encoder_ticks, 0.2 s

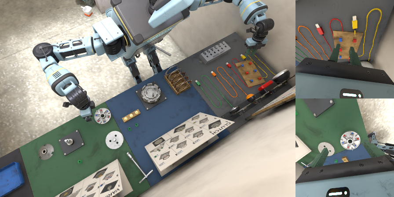R joints 112 115 -81 125 -89 88 -61, 274 -549 149, 7 -4 -100, -95 32 -8, 110. L joints 111 80 -85 93 -90 74 -15, 509 517 106, 23 -7 -97, 46 89 4, 30. Torso joints 396. Base. Camera 686 -441 1053, -31 21 -93, 58 82 -1
3325,3359,1127,3471,1040,3054,1348,110,3307,2953,1081,3105,1020,2891,1881,30,396,0,0,2048

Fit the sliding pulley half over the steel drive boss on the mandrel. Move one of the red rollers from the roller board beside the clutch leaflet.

3289,3321,1091,3502,1035,3032,1318,110,3270,2929,1073,3018,1033,2838,1906,30,396,0,0,2048
